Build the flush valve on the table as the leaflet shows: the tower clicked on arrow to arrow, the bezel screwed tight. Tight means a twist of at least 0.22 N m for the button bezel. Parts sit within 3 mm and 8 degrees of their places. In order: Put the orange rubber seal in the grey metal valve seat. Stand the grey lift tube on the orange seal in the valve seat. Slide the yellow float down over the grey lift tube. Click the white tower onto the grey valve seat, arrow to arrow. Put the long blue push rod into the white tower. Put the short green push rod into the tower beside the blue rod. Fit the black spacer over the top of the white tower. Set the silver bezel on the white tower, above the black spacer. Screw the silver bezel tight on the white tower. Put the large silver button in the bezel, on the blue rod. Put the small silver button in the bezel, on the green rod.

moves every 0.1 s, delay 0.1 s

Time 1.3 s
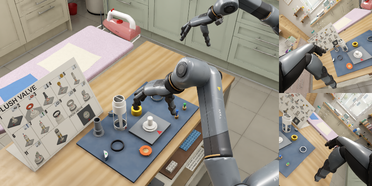C542 R560686537500600500411500546096t517487622i529606624m506607625r482607621e659675550 L512678427500600500589500455096t517513622i529394623m506393625r482393621e558677341

hold
R500498500 L500498500
R500492500e500492500 L500492500e500492500
R500485500e500484500 L500485500e500484499
R501479500e500480500 L501478500e500480500
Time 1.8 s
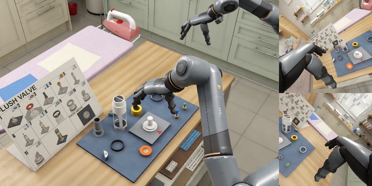C542 R560683537500600500411500546096t517487622i529606624m506607625r482607621e659674550 L512676427500600500589500455096t517513622i529394623m506393625r482393621e558676341

R501477499e498481500 L501477499e499481502
R500477500e499480500 L500477500e499480501
R500478500e500478500 L500478500e500478500
R500480500e501479500 L500480500e500479500
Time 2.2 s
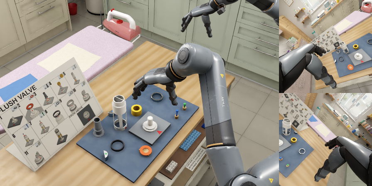C542 R560673537500600500411500546096t517487622i529606624m506607625r482607621e658665550 L512666427500600500589500455096t517513622i529394623m506393625r482393621e557667342

R500480500e500480500 L500480500e500481500
R500481500e500481500 L500481500e500481500
R500482500e500482500 L500482500e500482500
R500483500e500483500 L500483500e500483499
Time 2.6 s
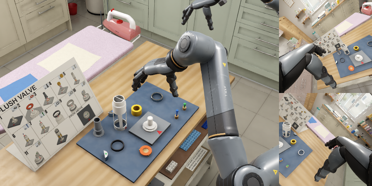C542 R560665537500600500411500546096t517487622i529606624m506607625r482607621e658656550 L512657427500600500589500455096t517513622i529394623m506393625r482393621e557658342

R500483500e500483500 L500483500e500483499
R500483500e500483500 L500483499e500483499
R501485500e501482501 L501485499e501483498
R501491500e502487501 L501491500e501486497
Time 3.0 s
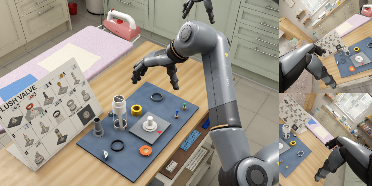C542 R560657537500600500411500546096t517487622i529606624m506607625r482607621e658649550 L512650427500600500589500455096t517513622i529394623m506393625r482393621e557651342

Le501494498
hold
R499499500
hold
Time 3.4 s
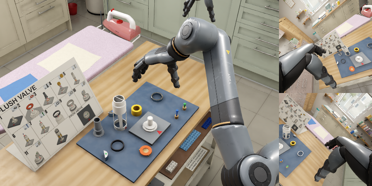C542 R560656537500600500411500546096t517487622i529606623m506607625r482607621e659646550 L512649427500600500589500455096t517513622i529394623m506393625r482393621e558647341

hold
B504500500
B514500500
B529500500
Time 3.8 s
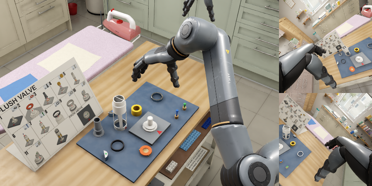C542 R560656538500600500411500546096t517487622i529606624m506607625r482607621e658646550 L512648427499600500589500455096t517513622i529394623m506393625r482393621e557647341

B541500500
L491504504 B549500500
B550500500
B546500500
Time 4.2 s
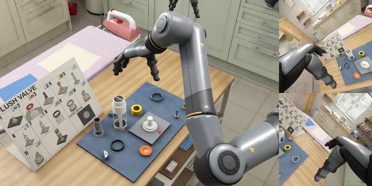C542 R542656546500600500411500546096t517487622i529606623m506607625r482607621e644646557 L495649436500600500589500455096t517513622i529394623m506393625r482393621e543647348

B536500501
B522500501
hold
hold
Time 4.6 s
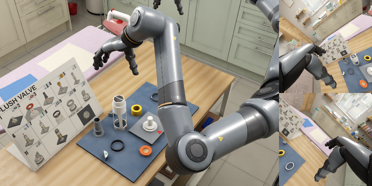C542 R529657553501600500411501546096t517487622i529606623m506607625r482607621e630646565 L482649443500600499589499455096t517513622i529394623m506393625r482393621e529647356

hold
hold
hold
hold
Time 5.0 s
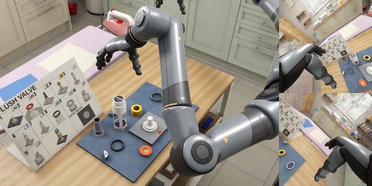C542 R532655551500600500411500546096t517487622i529606623m506607625r482607621e630646564 L484648441499600500589500455096t517513622i529394623m506393625r482393621e529647355

hold
hold
hold
hold
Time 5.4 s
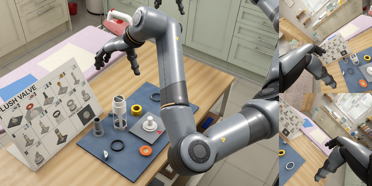C542 R531656552500600500411500546096t517487622i529606623m506607625r482607621e630646564 L483649442500600500589500455096t517513622i529394623m506393625r482393621e529647356

hold
Lr500504501
Lr502523500
Lr505557482
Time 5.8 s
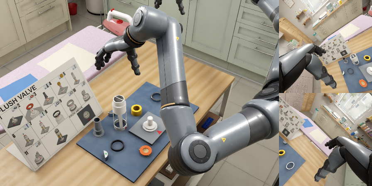C542 R531656552500600500411500546096t517487622i529606623m506607625r482607621e630646564 L483649442500600500589500455096t517513622i529394623m506393625r482396622e529647356

Lr504559456
Lr502538451
hold
hold
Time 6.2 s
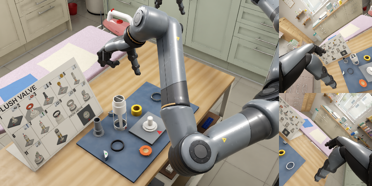C542 R531656552500600500411500546096t517487622i529606623m506607625r482607621e630646564 L483648442500600500589500455096t517513622i529394623m506393625r487460576e529647356

Lr500500495
L502503500t500496501i500503501m500504500r500499496
L506513501500502500500t500491502i499509501m500509500
L509525502500503500500t500490501i499511501m500512500
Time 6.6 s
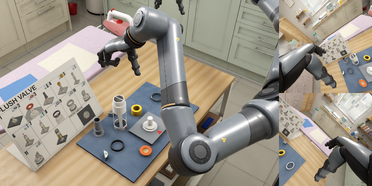C542 R531656552500600500411500546096t517487622i529606623m506607625r482607621e630646564 L484650442500600500589500455096t517510623i529396624m506395625r487460568e529648355

L510540502500504500500t500488501i499512500m500512500
L511550502500505500500t500488500i499511500m500512500
L511553502500505500500t500492501i500504500m500504500r500500499
L511553503500505500500t500500499
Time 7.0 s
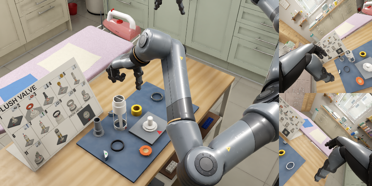C542 R531656552500600500411500546096t517487622i529606623m506607625r482607621e630646564 L488668443500600500586500449068t517496624i527412625m506411625r487460567e533653350

L511554503500505500500t500498500i500502500m500503500
L511554503500504500500t501479499i499511500m500512499r500500499
L510553503500504500500t499500500i500500499m500501500
L510553502500505500500t500503500i500499500m500499500r500500501
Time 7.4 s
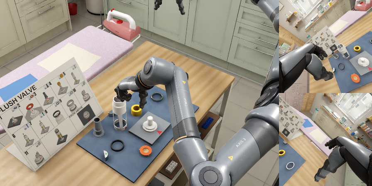C542 R531656552500600500411500546096t517487622i529606623m506607625r482607621e630646564 L493691444500600500582500443051t517485624i527418625m506418624r487460566e539661345

L511553502500505500500r500500501
L511553502500505500500e511518496
L511553502500505500500
L510554502500504500500
